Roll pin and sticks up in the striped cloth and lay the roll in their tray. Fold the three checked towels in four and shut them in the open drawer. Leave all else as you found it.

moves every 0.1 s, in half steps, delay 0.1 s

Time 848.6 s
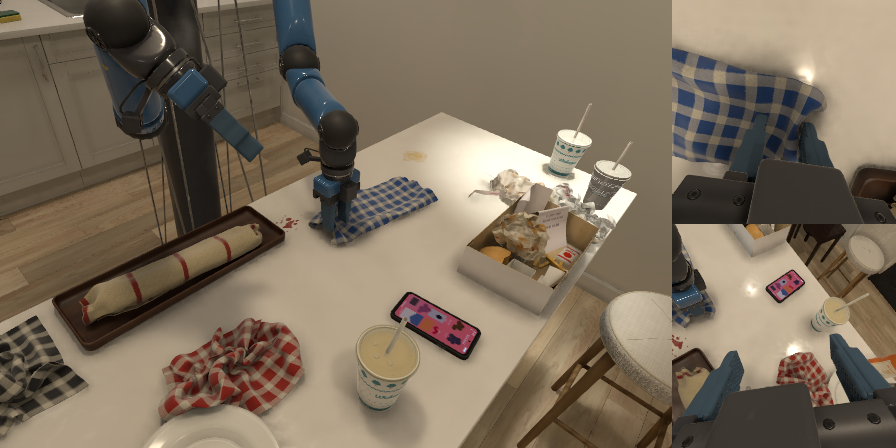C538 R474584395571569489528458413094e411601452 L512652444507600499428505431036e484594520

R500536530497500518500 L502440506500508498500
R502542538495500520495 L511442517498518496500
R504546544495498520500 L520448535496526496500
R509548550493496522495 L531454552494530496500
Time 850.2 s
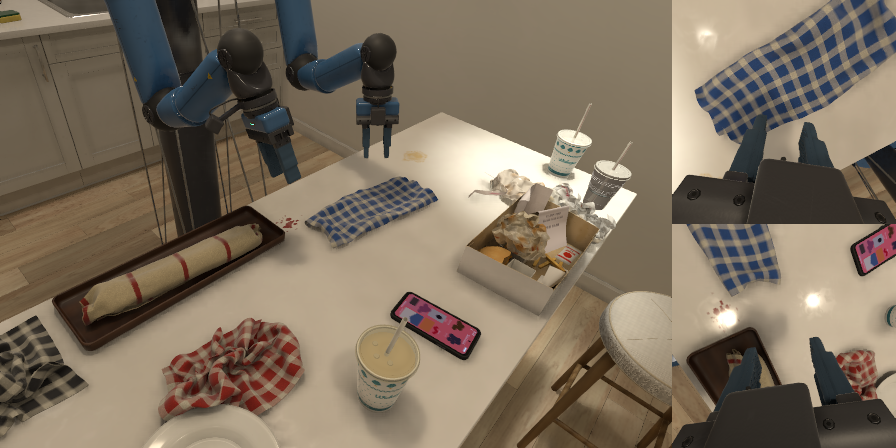C538 R485617430533593486556468424054e414609478 L535629482512598485401513509036e486607548

R518524537499494510500 L529496547502530496500
R520522535499494510495 L529496547502530496500
R522520535499494510500 L531496546502530494500
R522518533499496510495 L530496544502530494500
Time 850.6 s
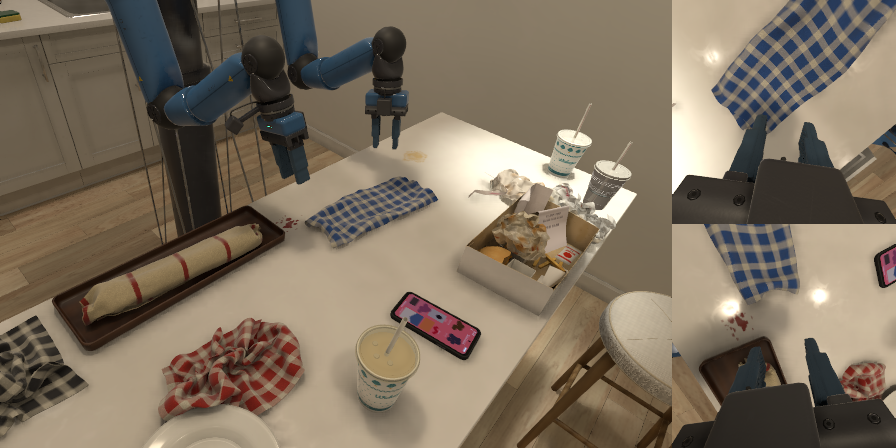C538 R490623438526595486562472427044e416609481 L542628493511598483407516532036e486608553

R522516533497496510500 L528496545502530494500
R522516533497494510497 L528498545500532496500
R522514531499494510500 L528500543500530496500
R519508523500496508500 L524500535502524496500
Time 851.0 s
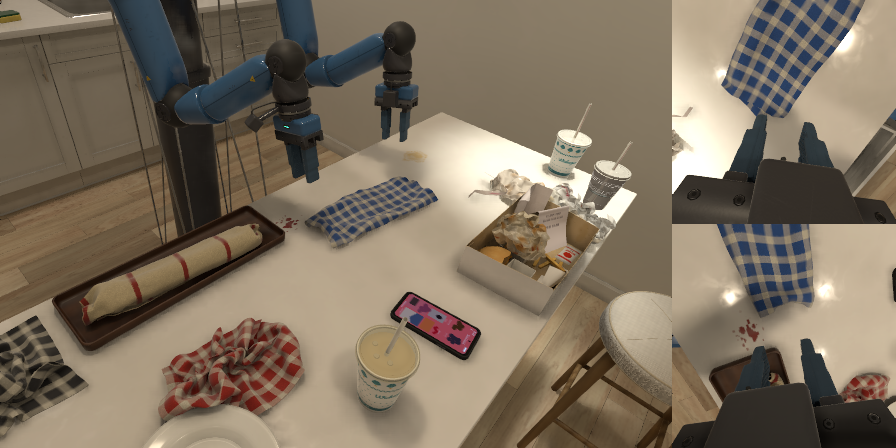C538 R495626445519597485567476430036e420608482 L548628502510598480417519553036e487609557

R513504517500496506500 L515498525502518496500
R505502510 L509498512
L502500504
R500500498500500500500 L500500500500500500500
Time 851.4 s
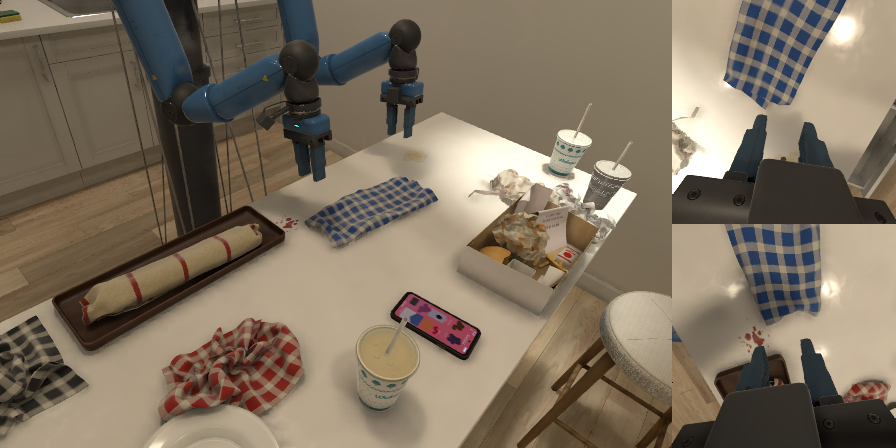C538 R496627448517597485569478431036e422608483 L551628506510597480422520560036e488609558

L498500500
hold
L500502500
L502516494504504500500
